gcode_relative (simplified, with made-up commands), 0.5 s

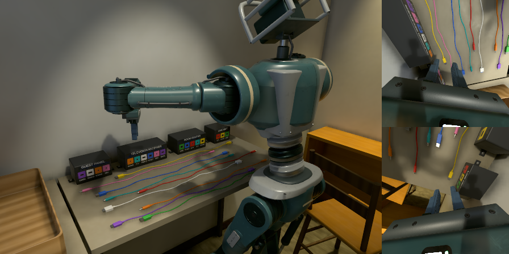R 446 -232 177, 0 0 -100, 86 51 0, 26. L 455 348 192, 0 0 -100, -86 52 0, 30. Base. Camera -516 783 609, 75 -56 -34, -60 -80 1

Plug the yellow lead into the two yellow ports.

T1 G91 G1 X14.9 Y-7.0 Z-67.7 A-0.2 B0.3 C-19.9 S25.6
T2 G91 G1 X16.6 Y45.9 Z-76.1 A0.0 B0.1 C19.7 S30.4
